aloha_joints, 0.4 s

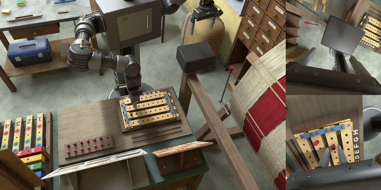R joints 106 23 -114 110 -69 7 97, 489 -173 86, 0 0 -100, -98 19 0, 25. L joints 156 32 -123 115 -76 51 161, 409 264 395, 0 0 -100, -2 -100 0, 110. Torso joints 681. Base. Camera 1230 -436 1129, -58 25 -78, 42 91 -2
[2.721, 0.564, -2.152, 2.001, -1.321, 0.891, 2.817, 1.00, 1.846, 0.403, -1.993, 1.924, -1.198, 0.130, 1.686, 0.23, 0.681, 0.000, 0.000, 0.000]

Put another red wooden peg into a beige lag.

[2.720, 0.564, -2.151, 2.001, -1.320, 0.890, 2.818, 1.00, 1.881, 0.522, -2.048, 1.850, -1.197, 0.169, 1.489, 0.23, 0.681, 0.000, 0.000, 0.000]
